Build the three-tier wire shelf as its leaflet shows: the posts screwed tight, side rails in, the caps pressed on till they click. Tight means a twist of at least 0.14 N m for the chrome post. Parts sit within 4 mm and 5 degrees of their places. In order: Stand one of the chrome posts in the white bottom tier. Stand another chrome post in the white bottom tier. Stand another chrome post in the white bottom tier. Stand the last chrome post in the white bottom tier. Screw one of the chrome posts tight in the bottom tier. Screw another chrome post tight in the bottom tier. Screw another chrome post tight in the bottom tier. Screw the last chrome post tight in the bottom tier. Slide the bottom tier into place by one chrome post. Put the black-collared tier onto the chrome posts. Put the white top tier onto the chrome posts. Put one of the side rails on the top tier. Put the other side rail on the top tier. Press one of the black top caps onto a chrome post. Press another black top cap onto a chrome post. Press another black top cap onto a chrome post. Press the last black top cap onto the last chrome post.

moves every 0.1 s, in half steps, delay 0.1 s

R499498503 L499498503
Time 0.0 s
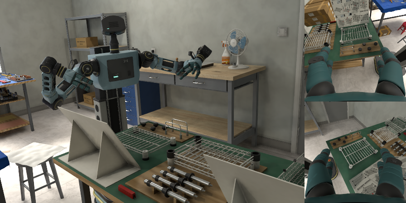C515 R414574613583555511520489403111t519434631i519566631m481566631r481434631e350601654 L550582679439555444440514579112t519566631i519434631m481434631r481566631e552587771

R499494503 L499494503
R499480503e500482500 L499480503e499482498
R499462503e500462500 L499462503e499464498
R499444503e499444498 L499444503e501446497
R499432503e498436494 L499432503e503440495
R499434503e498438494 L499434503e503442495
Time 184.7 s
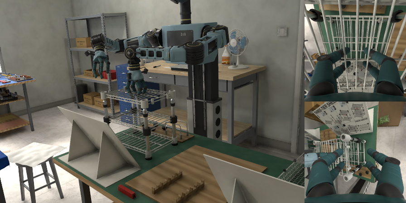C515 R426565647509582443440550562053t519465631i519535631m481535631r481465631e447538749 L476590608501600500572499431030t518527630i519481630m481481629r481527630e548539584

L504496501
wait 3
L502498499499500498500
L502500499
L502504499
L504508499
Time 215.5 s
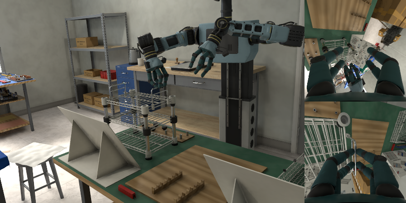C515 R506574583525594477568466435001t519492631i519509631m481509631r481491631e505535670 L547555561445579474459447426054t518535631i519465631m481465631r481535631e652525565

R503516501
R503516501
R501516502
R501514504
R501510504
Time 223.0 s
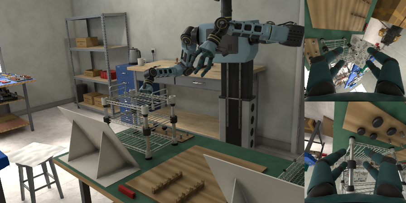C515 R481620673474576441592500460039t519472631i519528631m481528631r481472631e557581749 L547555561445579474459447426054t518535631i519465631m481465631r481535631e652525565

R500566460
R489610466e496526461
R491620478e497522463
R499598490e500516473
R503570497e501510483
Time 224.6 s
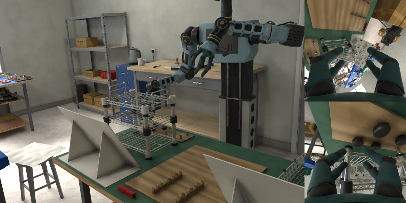C515 R481641664471577443589500455039t519472631i519528631m481528631r481472631e559587740 L547555561445579474459447426054t518535631i519465631m481465631r481535631e652525565

R502540480
R501536489
R499526498
R500516500
hold
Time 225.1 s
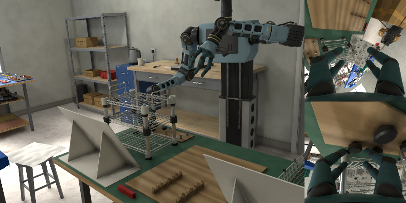C515 R481648660471576442589500455039t519472631i519528631m481528631r481472631e557588736 L547555561445579474459447426054t518535631i519465631m481465631r481535631e652525565

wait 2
R503498501
hold
R503502501t500511500i500489500m500489500r500511500
R503508501t500507499i500489498m500490498r500510498
R502510499t500504500i500495500m500496500r500504500
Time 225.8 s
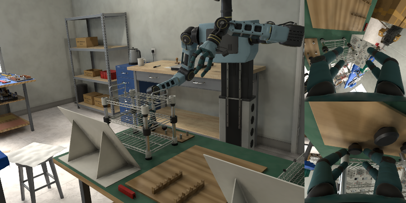C515 R481649660471576442589500455031t519477632i519524632m481524631r481476631e557588736 L547555561445579474459447426054t518535631i519465631m481465631r481535631e652525565

Ri500499499m500495500r500505500
Rt500511496i500485495m500488496r500512496
R501502502t500522492i500471487m500473488r500527488
Rt500529486i500461478m500466479r500534479
Rt500527488m500474484r500526484
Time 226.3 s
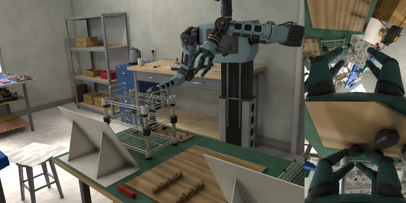C515 R481650660471576442589500455026t518479630i519522631m481506626r481494626e557589736 L547555561445579474459447426054t518535631i519465631m481465631r481535631e652525565

R501494502t500525489i500461480m500480488r500520488
R501482502t500522491i500465483m500484491r500515491
R501458502t500516495i500474490m500492497r500508497e505498503
R501430502t500510497i500482494m500499500r500500501e507496508
R502400499i500481494e504494513
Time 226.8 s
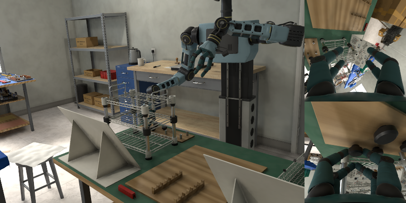C515 R481648660471577443589500455026t518480630i519522631m481505626r481495626e557588736 L547555561445579474459447426054t518535631i519465631m481465631r481535631e652525565

R502372499t500513496i500478492m500496498r500504498e496492520
R502352499t500515496i500475491m500493497r500507497e485490519
R503340501t500516495i500473489m500491495r500510495e476490516
R503334501t500518494i500470488m500489494r500512494e464490512
R503332501t500520492i500469486m500487493r500513493e449490506
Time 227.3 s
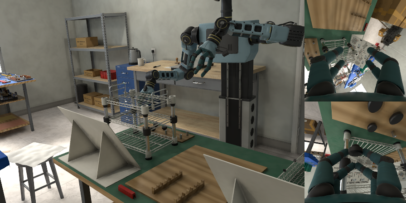C515 R481620660471577443589501455026t518480631i519522631m481506626r481494627e557587740 L547555561445579474459447426054t518535631i519465631m481465631r481535631e652525565

R500330500e434490498
R499326496t500519493i500471487m500489494r500511494e414490487
R479332479499508498500t500518493r500510494
R447344452499524498500
R419374438499536498500t500517494i500472489m500490495r500510495
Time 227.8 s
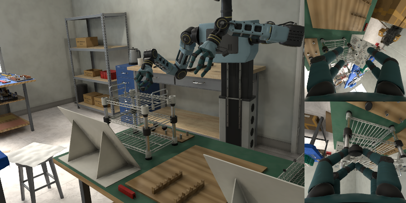C515 R480587658470577443588500453026t518480631i519522631m481506626r481494627e543585739 L547555561445579474459447426054t518535631i519465631m481465631r481535631e652525565

R408418443498544501500t500515495i500476491m500494497r500506497
R425470461499538503500t500513496i500478492m500496498r500504498
R456520480t500515495i500475490m500494496r500506496e490502474
R483546493t500516494i500473488m500491495r500509495
R498550501t500517494i500471488m500490495r500510495
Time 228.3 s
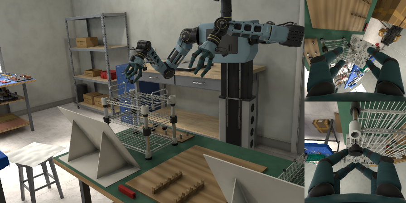C515 R465576649458577451576500435026t518480631i519522631m481506626r481494627e523580727 L547555561445579474459447426054t518535631i519465631m481465631r481535631e652525565

R501538502t500518493i500471487m500489494r500511494
Rt500513496i500478492m500496498r500504498
Rt500508498i499484495m500502501r500498501
hold
Rt500509498i499484495
